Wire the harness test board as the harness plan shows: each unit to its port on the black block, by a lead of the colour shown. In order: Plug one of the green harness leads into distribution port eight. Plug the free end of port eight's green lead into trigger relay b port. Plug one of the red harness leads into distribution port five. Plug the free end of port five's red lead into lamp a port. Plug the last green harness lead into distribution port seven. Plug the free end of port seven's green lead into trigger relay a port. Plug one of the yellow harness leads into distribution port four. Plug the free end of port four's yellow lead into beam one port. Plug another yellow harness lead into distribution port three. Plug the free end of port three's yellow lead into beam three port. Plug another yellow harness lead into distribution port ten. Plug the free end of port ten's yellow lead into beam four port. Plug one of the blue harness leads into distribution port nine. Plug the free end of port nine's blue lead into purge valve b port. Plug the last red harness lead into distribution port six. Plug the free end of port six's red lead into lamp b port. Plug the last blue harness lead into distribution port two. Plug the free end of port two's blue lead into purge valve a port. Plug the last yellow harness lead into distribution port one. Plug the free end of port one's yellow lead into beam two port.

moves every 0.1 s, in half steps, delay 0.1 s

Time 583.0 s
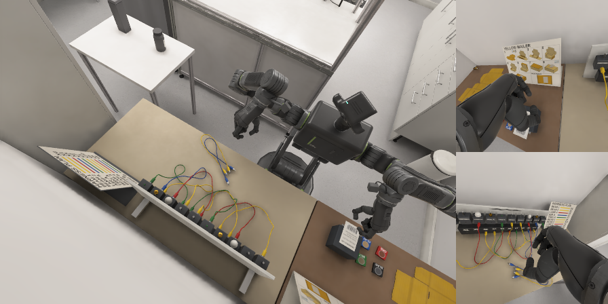C564 R533680354511596475409500459013t517527606i517566608m506544574r490540566l479539559e531688431 L636701278472596498493500600012t517472607i517434608m506457574r490460566l479461559e722680296

B499511500
hold
hold
hold
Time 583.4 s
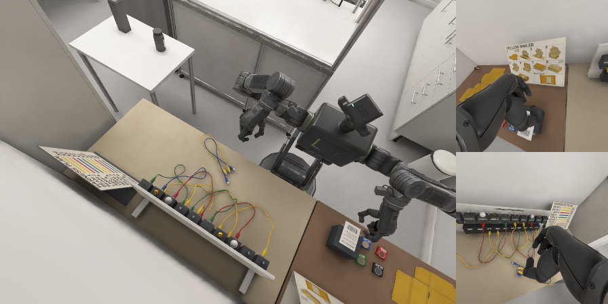C564 R535680353511596475409500459013t517527606i517566608m506544574r490540566l479539559e534688430 L639701277472596498493500600012t517472607i517434608m506457574r490460566l479461559e724680295

hold
hold
hold
R497524503498500499500
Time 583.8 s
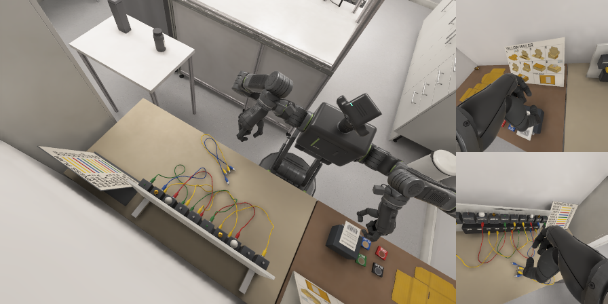C564 R535680353511596475409500459013t517527606i517566608m506544574r490540566l479539559e534688430 L638701277473596498493500600012t517472607i517434608m506457574r490460566l479461559e724680295

R488554504494500498500
R477588507492500497500
R474602508491498497500
R472614507489498494500
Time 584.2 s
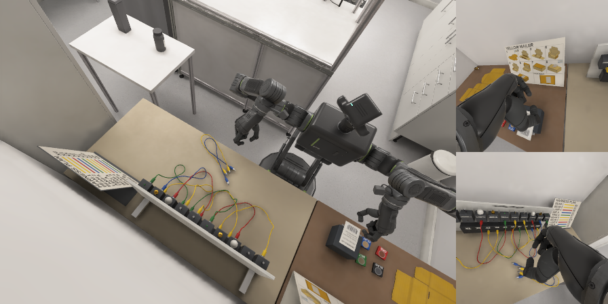C564 R531695354513595471409500459013t517527606i517566608m506544574r490540566l479539559e530699437 L638701277473596498493500600012t517472607i517434608m506457574r490460566l479461559e724680295

R472616507489498494500
R472618507489498494500
R472616507489498496500
R473616505489500496500
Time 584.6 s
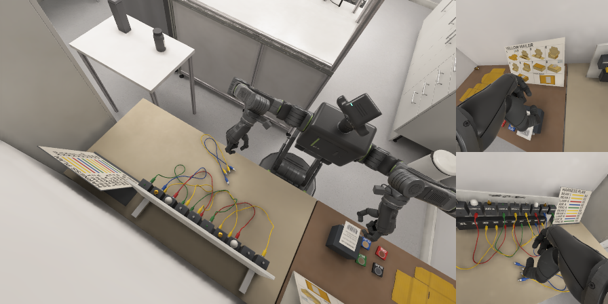C564 R525717355517592464409500457013t517527606i517566608m506544574r490540566l479539559e531716449 L638701277473596498493500600012t517472607i517434608m506457574r490460566l479461559e724680295

R473616505489500496500
R473616505489500494500
R472616507489498494500
R473618504491498497500e531544546 Le500500500
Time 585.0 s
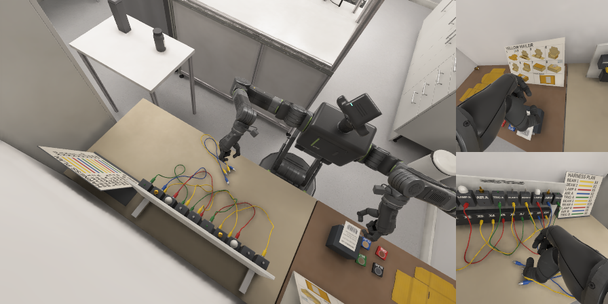C564 R520740355520589458410500457012t517527606i517566608m506544574r490540566l479539559e536726460 L638701278473596498493500600012t517472607i517434608m506457574r490460566l479461559e724680295

R477620500491500497500
R485612488491500497500
R493606483492500497500
R503586478494500498500
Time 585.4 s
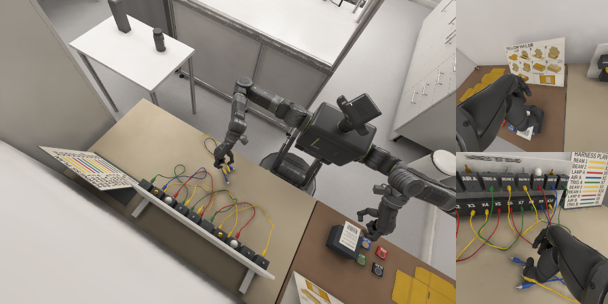C564 R516762354523586454410500456012t517527606i517566608m506544574r490540566l479539559e539731465 L638701278473596498493500600012t517472607i517434608m506457574r490460566l479461559e724680295

R510560478496500499500
R508532484
R505512491
hold
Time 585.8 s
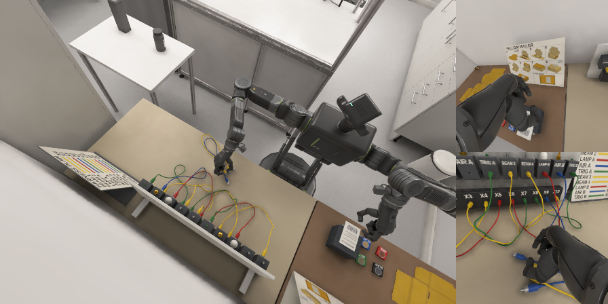C564 R517771351523585452410500456012t517527606i517566608m506544574r490540566l479539559e538730463 L638701277473596498493500600012t517472607i517434608m506457574r490460566l479461559e724680295

R503498499
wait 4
R500496500
hold
hold
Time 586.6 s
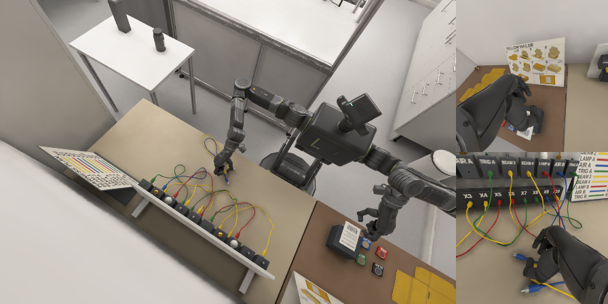C564 R517771350523585452410500456012t517527606i517566608m506544574r490540566l479539559e538729463 L638701278473596498493500600012t517472607i517434608m506457574r490460566l479461559e724680295

hold
R508512490
R512526479
R515540469
R514542471
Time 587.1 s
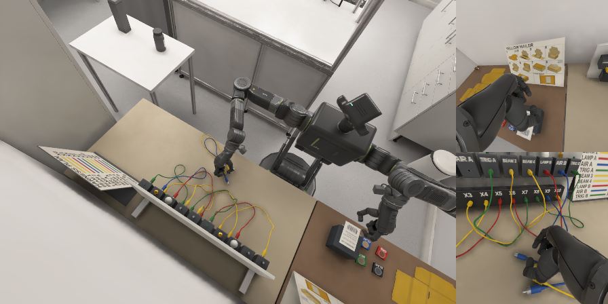C564 R518774348523585452410500456012t517527606i517566608m506544574r490540566l479539559e536728460 L638701278473596498493500600012t517472607i517434608m506457574r490460566l479461559e724680295

R512538477
R509532486
R504518493
R503506499
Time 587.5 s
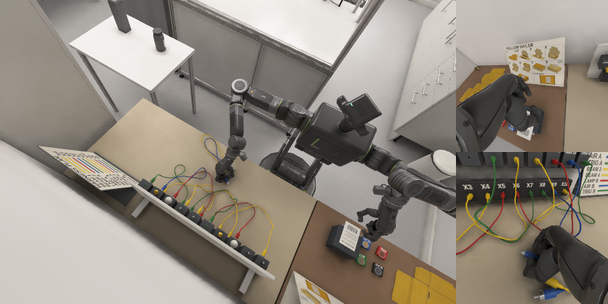C564 R520781344523585452410500456012t517527606i517566608m506544574r490540566l479539559e533727455 L638701277473596498493500600012t517472607i517434608m506457574r490460566l479461559e724680295

hold
hold
hold
hold
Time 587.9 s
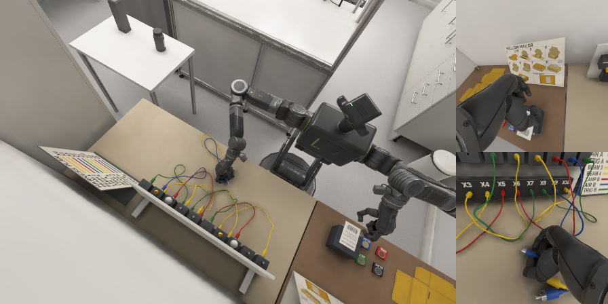C564 R520782344523585452410500456012t517527606i517566608m506544574r490540566l479539559e533727455 L638701278473596498493500600012t517472607i517434608m506457574r490460566l479461559e724680295

hold
R502496501
R503494499
hold
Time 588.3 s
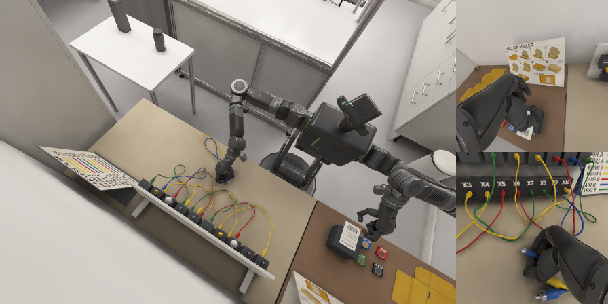C564 R520782344523585452410500456012t517527606i517566608m506544574r490540566l479539559e533727455 L638701278473596498493500600012t517472607i517434608m506457574r490460566l479461559e724680295

R503496499
hold
hold
Rt500504500i501495500
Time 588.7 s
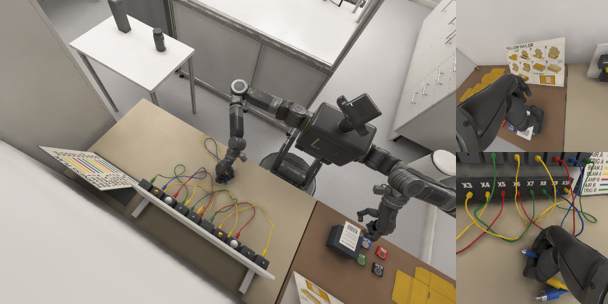C564 R520781344523585452410500456012t517527606i517566608m506544574r490540566l479539559e533727455 L638701278473596498493500600012t517472607i517434608m506457574r490460566l479461559e724680295

hold
Ri501495500
Rt500502500i500495500
Rt500502500i500495500
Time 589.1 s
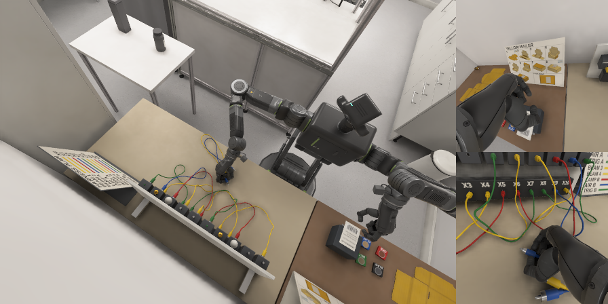C564 R520781344523585452410500456005t517531606i518560608m506544574r490540566l479539559e533727455 L638701278473596498493500600012t517472607i517434608m506457574r490460566l479461559e724680295

Rt500502500i500495500
Rt500499500i500499499
Rt501507497i502492496m500500498r500500499l500500499
Rt502515492i503485491m500500497r500500497l500500497
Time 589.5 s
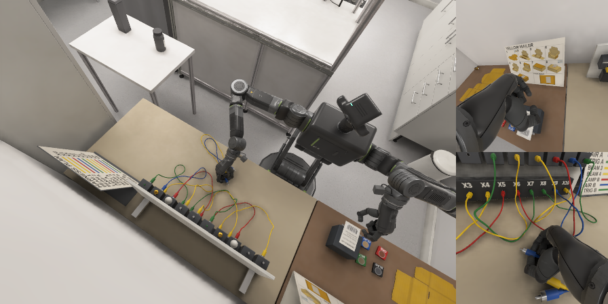C564 R520781344523585452410500456003t517532606i519557608m506544574r490540566l479539559e533727455 L638701278473596498493500600012t517472607i517434608m506457574r490460566l479461559e724680295

Rt503521489i504481488m500500497l501500497
R502494501m500500497r500500497
R502488501i504481487m500500497r500500497l501501498
R502478501m500500497l501501498
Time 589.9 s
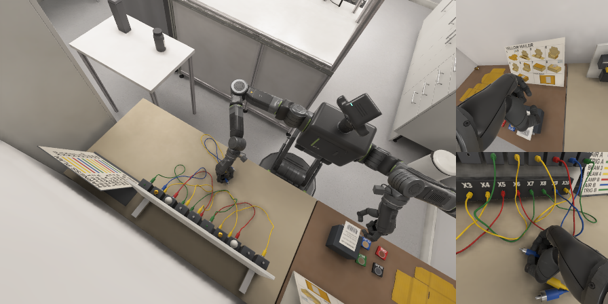C564 R520781344523585452410500456001t517534606i518556608m506544570r490540562l479539556e533727455 L638701277473596498493500600012t517472607i517434608m506457574r490460566l479461559e724680295

R502468501m500500497r500500497l500500498
R502462501m500500497r500501497l500500498
R502464501
R502470501m500500497r500501497l500501498
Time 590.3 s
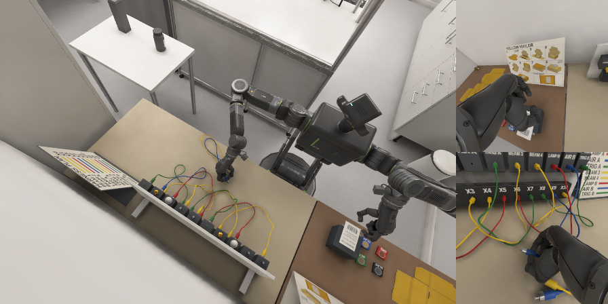C564 R520775344523585452410500456001t517534606i518556608m506544566r490541559l479540553e534727456 L638701278473596498493500600012t517472607i517434608m506457574r490460566l479461559e724680295

R502482501
R502490501
Rm500501498r500501499l500501499
hold
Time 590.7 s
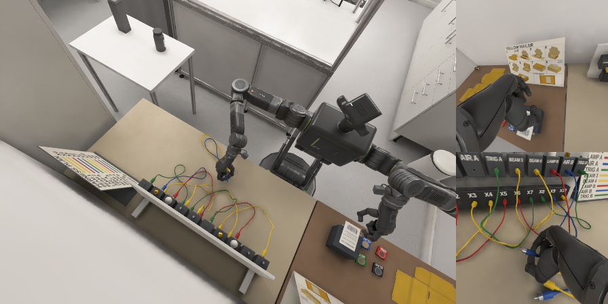C564 R520773344523585452410500456001t517534606i518556608m506544563r490542556l478541551e534727457 L638701278473596498493500600012t517472607i517434608m506457574r490460566l479461559e724680295

hold
R505474510491502501500r500501499
R506448519483504500500
R505414527478504501500e534526550
R501392528481502500500e531530540
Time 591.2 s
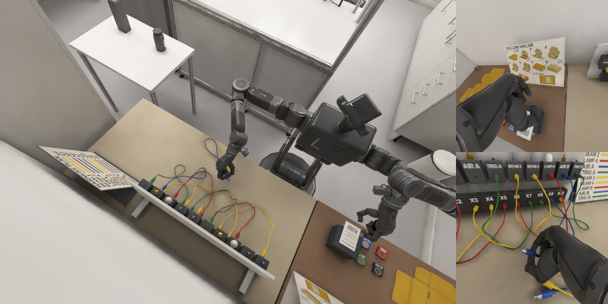C564 R520767346522581446409497458001t517534606i518556608m506545562r490543556l478542551e537729462 L638701277473596498493500600012t517472607i517434608m506457574r490460566l479461559e724680295

R497378528483502500500
R493370525483502500500
R493376525485502499500
R494372523485502499500
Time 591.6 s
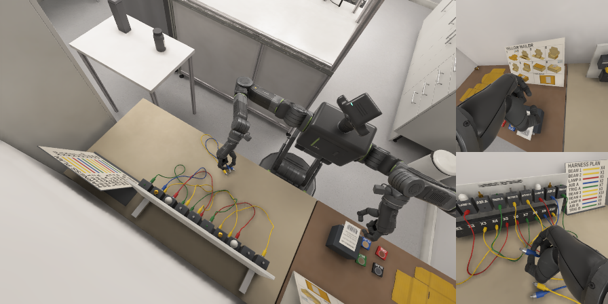C564 R519744351521575437409492460001t517534606i518556608m506545562r490543556l478542551e541733467 L638701278473596498493500600012t517472607i517434608m506457574r490460566l479461559e724680295

R494372523487502500500
R495370521485502501500
R496372518485502501500e484486478
R497372514485504501500e480480472
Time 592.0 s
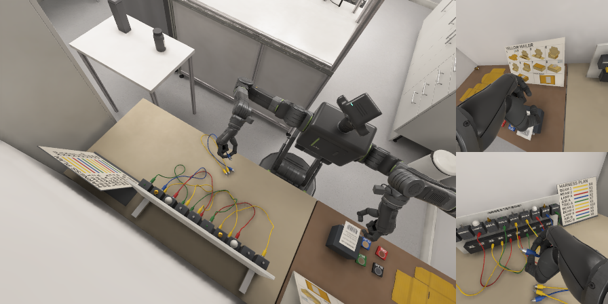C564 R517720355520568430408488462001t517534606i518556608m506545562r490543556l478542551e539731465 L638701278473596498493500600012t517472607i517434608m506457574r490460566l479461559e724680295

R499370510485504501500e477472469
R501370504483504500500
R503370503483502500500
R504370501483502500500
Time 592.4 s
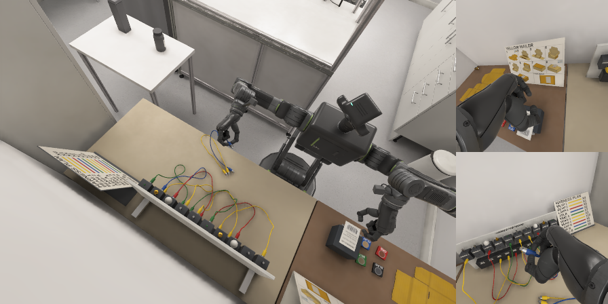C564 R517696356518561423407484466001t517534606i518556608m506545562r490543556l478542551e535724459 L638701278473596498493500600012t517472607i517434608m506457574r490460566l479461559e724680295

R504372501483504500500
R504372501483504500500
R504378501483504500500
R506384502483502500500
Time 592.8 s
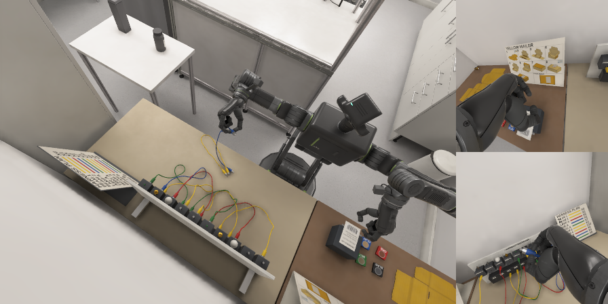C564 R517672356517552416407481470001t517534606i518556608m506545562r490543556l478542551e532714451 L638701278473596498493500600012t517472607i517434608m506457574r490460566l479461559e724680295

R504394501485504501500
R504400501485504501500
R504404499487504502500
R506406502487502502500e498456457
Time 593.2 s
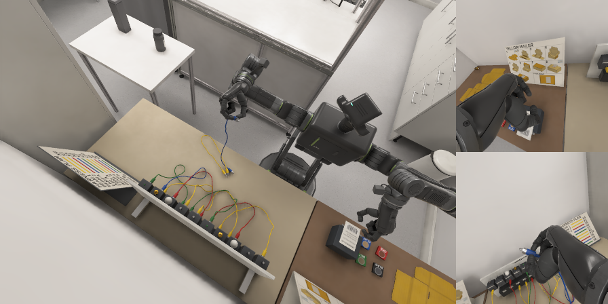C564 R517652356515544411406478474001t517534606i518556608m506545562r490543556l478542551e531704444 L638701278473596498493500600012t517472607i517434608m506457574r490460566l479461559e724680295

R506412500489502502500
R504422499489502501500
R504448499
hold
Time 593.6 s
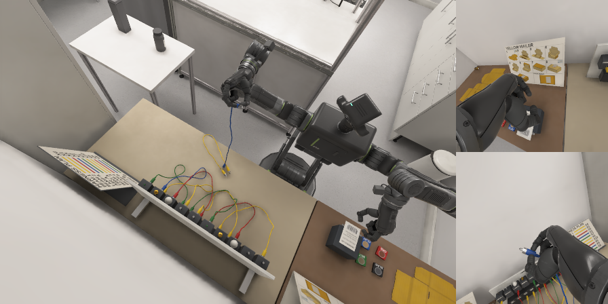C564 R517636356514537408406476476001t517534606i518556608m506545562r490543556l478542551e532697437 L638701277473596498493500600012t517472607i517434608m506457574r490460566l479461559e724680295

hold
hold
R502498501498500499500
hold
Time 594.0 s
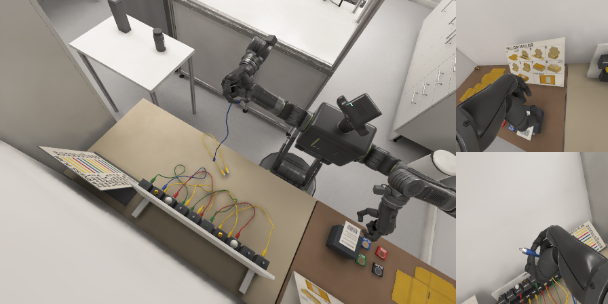C564 R517635356513537408406476477001t517534606i518556608m506545562r490543556l478542551e532696437 L638701278473596498493500600012t517472607i517434608m506457574r490460566l479461559e724680295

hold
hold
hold
R504498501
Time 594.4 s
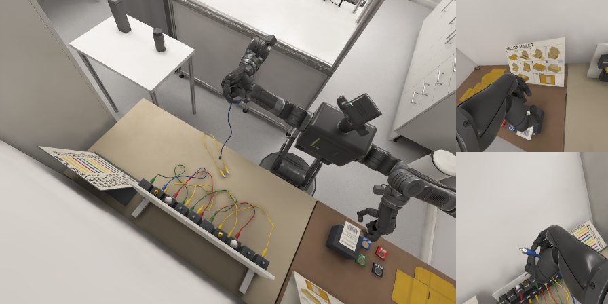C564 R517635356514536408406476477001t517534606i518556608m506545562r490543556l478542551e532697437 L638701278473596498493500600012t517472607i517434608m506457574r490460566l479461559e724680295

hold
hold
hold
hold
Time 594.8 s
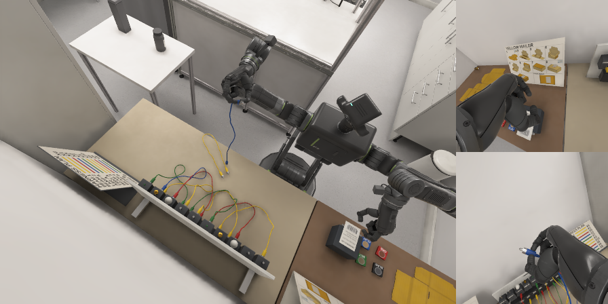C564 R517635356514536408406476477001t517534606i518556608m506545562r490543556l478542551e531697437 L638701278473596498493500600012t517472607i517434608m506457574r490460566l479461559e724680295

hold
hold
hold
hold
